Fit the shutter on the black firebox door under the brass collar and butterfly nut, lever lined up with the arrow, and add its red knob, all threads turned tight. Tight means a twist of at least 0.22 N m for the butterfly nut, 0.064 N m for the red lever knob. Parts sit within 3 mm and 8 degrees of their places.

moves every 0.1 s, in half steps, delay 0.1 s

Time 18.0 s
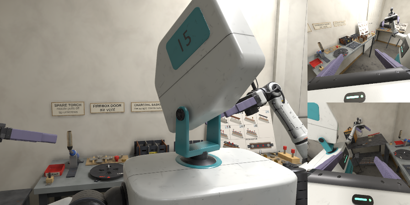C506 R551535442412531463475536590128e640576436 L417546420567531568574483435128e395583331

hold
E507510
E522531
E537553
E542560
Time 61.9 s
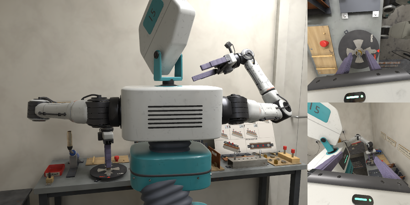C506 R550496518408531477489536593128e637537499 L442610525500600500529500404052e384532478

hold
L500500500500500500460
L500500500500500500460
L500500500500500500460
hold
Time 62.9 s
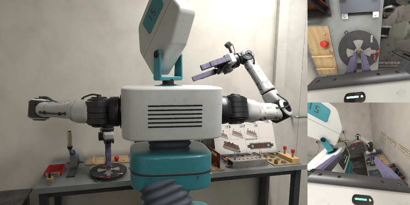C506 R549496518408531477489536593128e637537498 L442610525500600500529500404015e384532478

hold
hold
hold
L500500500500506500500
L500500500500542500500
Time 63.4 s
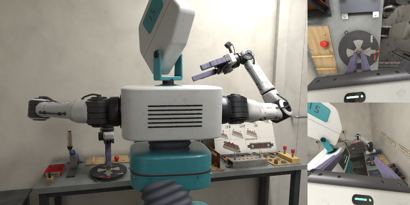C506 R549496518408531477489536593128e637537498 L442610525500600500529501404014e384532478

L500500500500580500500
L500500500500596500500
L501500498500598500500
L501500498500600500500e502492504
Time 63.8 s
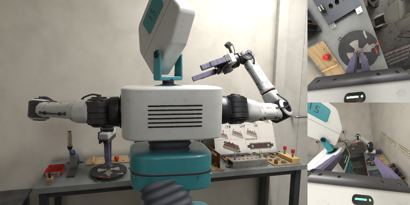C506 R549496518408531477489536593128e637537498 L442610525500600500479500402014e384532478

L501500498500596500500
L501500498500580500500
L501500498500562500500
L501500498500554500500
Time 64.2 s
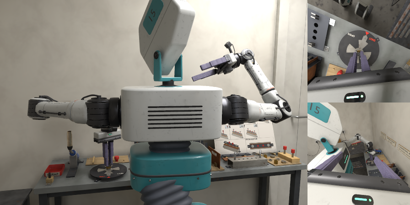C506 R549496518408531477489536593128e637538499 L442610525500600501422501438014e384531478

L501500498499552502500
L500500500499534502500
hold
L500500500500506500500
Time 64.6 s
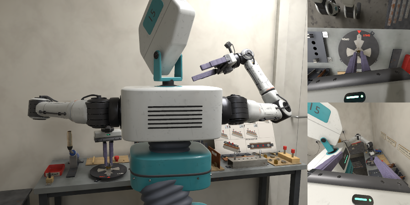C506 R549496518408531477489536593128e637538499 L442610525500600500406500465014e384531479

hold
L500500500500504500530
hold
hold
hold
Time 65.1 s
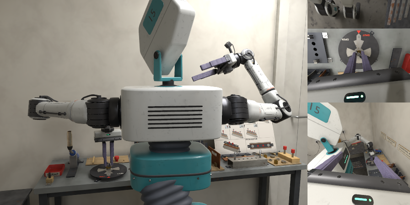C506 R549496518408531477489536593128e637538499 L443610525500600500406500467030e385531479

L500500500
hold
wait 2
L500480500
L501464503500496500500
